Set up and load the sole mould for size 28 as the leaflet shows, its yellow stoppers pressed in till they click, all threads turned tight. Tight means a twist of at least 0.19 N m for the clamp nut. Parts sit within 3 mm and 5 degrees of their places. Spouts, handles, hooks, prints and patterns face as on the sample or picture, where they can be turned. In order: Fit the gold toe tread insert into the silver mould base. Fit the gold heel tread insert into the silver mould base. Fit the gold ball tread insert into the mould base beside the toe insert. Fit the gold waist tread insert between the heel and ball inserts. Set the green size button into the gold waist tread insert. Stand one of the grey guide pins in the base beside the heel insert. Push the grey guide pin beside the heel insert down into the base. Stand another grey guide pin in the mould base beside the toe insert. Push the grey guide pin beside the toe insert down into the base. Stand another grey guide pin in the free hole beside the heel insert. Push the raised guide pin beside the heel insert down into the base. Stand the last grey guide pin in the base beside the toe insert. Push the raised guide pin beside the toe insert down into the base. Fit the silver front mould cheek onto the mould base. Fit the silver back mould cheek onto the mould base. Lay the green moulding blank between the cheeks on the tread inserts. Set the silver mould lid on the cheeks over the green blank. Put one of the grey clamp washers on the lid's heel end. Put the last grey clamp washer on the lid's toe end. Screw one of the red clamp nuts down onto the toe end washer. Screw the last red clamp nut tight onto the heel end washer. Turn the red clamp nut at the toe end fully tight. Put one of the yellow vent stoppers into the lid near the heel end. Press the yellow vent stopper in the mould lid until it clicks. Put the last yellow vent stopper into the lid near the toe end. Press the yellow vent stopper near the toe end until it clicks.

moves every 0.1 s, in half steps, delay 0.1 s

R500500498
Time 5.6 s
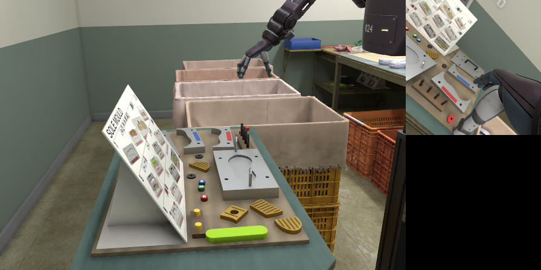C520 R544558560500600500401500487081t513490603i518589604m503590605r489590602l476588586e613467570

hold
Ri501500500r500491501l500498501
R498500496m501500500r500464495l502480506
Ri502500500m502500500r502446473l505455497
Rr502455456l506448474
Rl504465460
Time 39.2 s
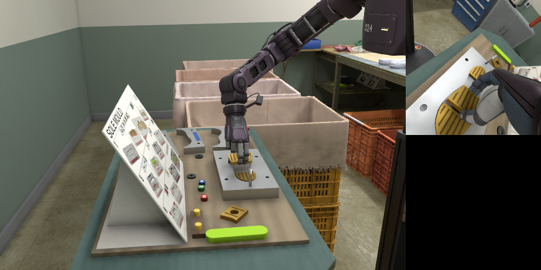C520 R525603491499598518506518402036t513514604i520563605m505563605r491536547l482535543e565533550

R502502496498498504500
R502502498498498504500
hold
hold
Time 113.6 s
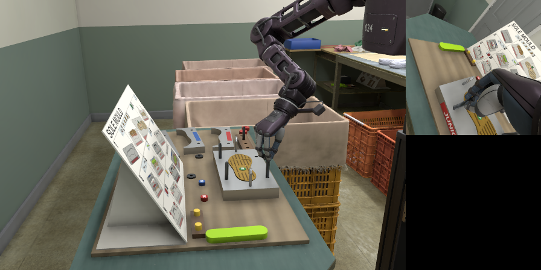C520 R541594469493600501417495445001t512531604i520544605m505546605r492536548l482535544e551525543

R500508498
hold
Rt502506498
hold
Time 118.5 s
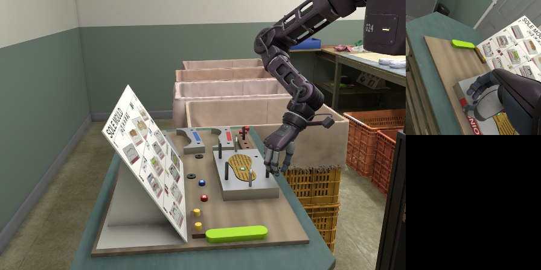C520 R548602466497600500417498445019t512524604i520555605m505555605r492534556l482532550e553531540

R514454499500502500500i500501500
R534438501500504500500e501488510
R536448527500510500500r500500499e514482529
R515464563500516500500e529464559
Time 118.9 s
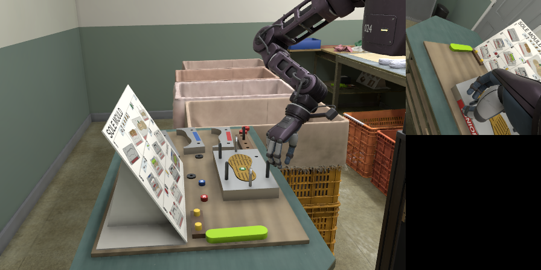C520 R552594467498600500416498446021t512523604i520556605m505556605r491534556l482532550e553529542

R488480595500524498500e545446582
R475488608500526498500e553434587
R469494606500526498500
R469498604500524498500
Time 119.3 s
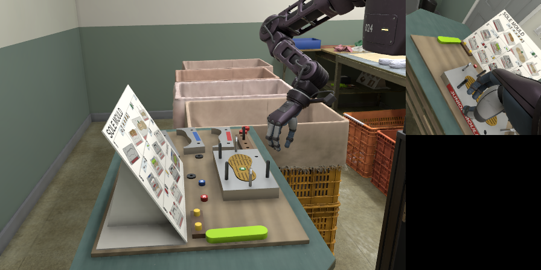C520 R550590485498600500409499459021t512523604i520556605m505556605r491534555l482532550e563518558

R470502602500524498500
R471506604500526500500
R469506608500524500500
R471506608500522500500
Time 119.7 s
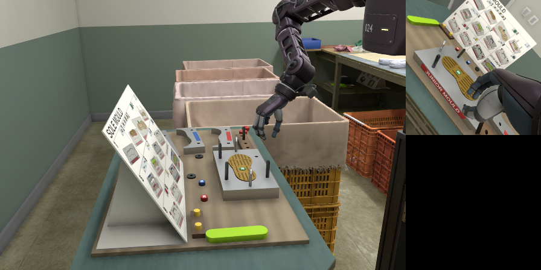C520 R545591505499600500403499475021t512523604i520556605m505556605r491534555l482532550e575507568

R471502606502518500500
R471498606502516500500
R469496604500512500500
R469498606500512500500
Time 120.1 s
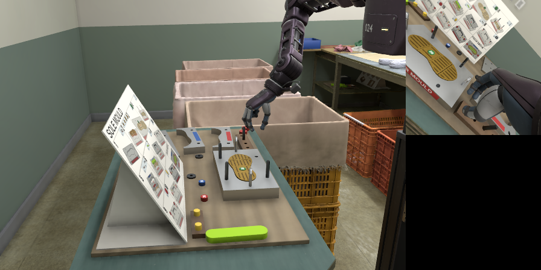C520 R539591526500600500401500486021t512523604i520556605m505556605r491534555l482532550e585498572

R474504598500510500500
R477510584500510500500
R483516561
R489520533
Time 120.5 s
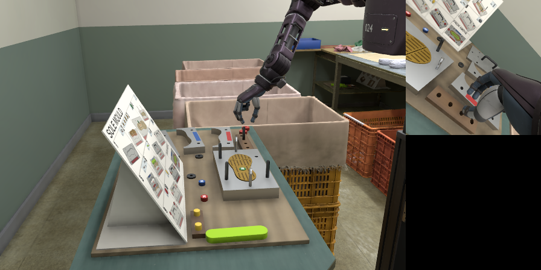C520 R535592544500600499400500493021t512523604i520556605m505556605r491534555l482532550e589495573

R495518514502502500500
hold
hold
hold
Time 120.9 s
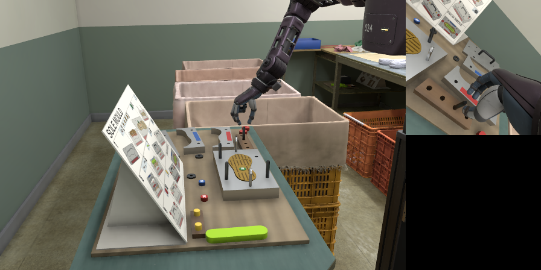C520 R534595548500600500400500494021t512523604i520556605m505556605r491534555l482532550e588496573

hold
hold
hold
R498498498
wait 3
R500514498
R500526498
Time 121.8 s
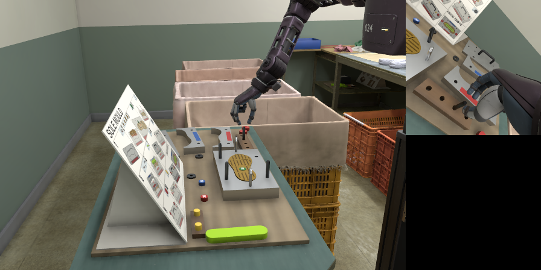C520 R534595548500600500400500494021t512523604i520556605m505556605r491534555l482532550e587497573

R500532498
R500524496
R500514496
hold
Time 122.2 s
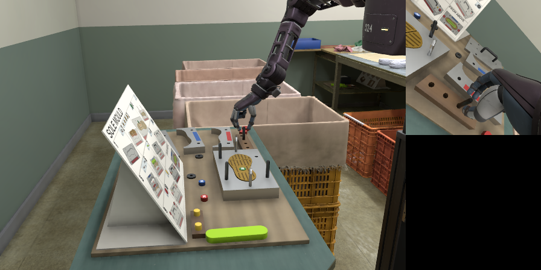C520 R534600547500600500400500494021t512523604i520556605m505556605r491534555l482532550e584500572

hold
hold
Rt500504500i500494500m500495500
hold
Rt500504500i500494500m500495500
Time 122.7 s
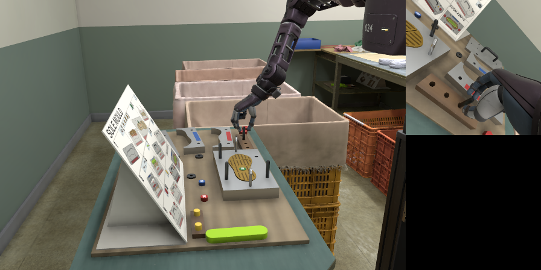C520 R534600547500600500400500494015t513525604i520552606m505553605r491534555l482532550e584500572

Rt500504500i499494500m500495500
Rt500504500i500494500m500495500
Ri500494500m500495500
Rt500504500i500494499m500495500
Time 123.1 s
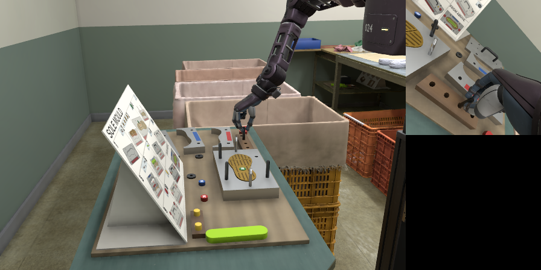C520 R534600547500600500400500494005t513529604i520546606m505547605r491534555l482532550e584500572

Rt500504500m500495500
Rt500504499m500499499
Rt501508497i499497498m500498497r500500497l501501498
hold
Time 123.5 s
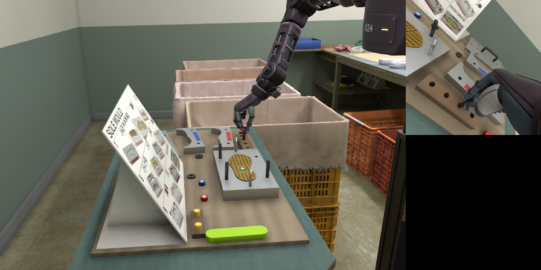C520 R534600547500600500400500494002t513530605i521543605m505546605r491534555l482533550e584500572

Rt501509498i499495499m500495498
Rt501507498r500500498l500500498
Rr500500498
Rm500494498r500500498l500500498
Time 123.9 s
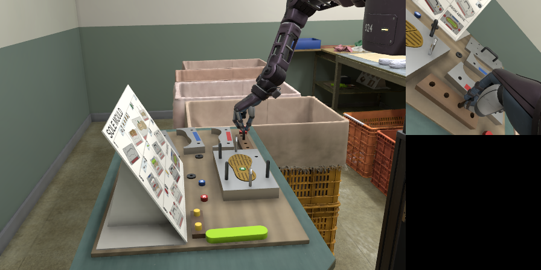C520 R534600547500600500400500494000t513531604i521542606m505546605r492534552l482533547e584500572

R498498498
R498488500t500508498i498497499m500495498r500500498l500501498
R500472498
R500450494
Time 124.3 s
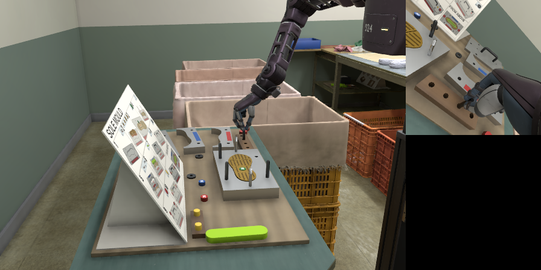C520 R533598548500600500400500494001t513530605i520542606m506545606r492534550l482534545e586499572

R501436484500498500500
R503436460500494500500t501508497r500501499l500500499
R508446430500490500500
R512468409500488500500
